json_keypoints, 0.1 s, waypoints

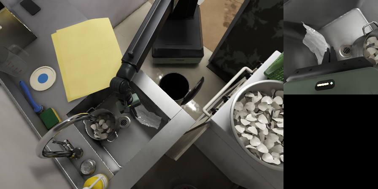R 946 -317 714, 36 18 -92, 47 -88 1, 2. Camera 1112 -203 1643, -30 -8 -95, -3 100 -8
{"arm": {"points": [903.2, -338.4, 824.4, 940.9, -307.2, 714.3, 951.0, -326.3, 714.5]}}

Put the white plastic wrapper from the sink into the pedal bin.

{"arm": {"points": [904.2, -337.8, 862.6, 940.6, -307.7, 751.8, 949.9, -325.4, 751.9]}}
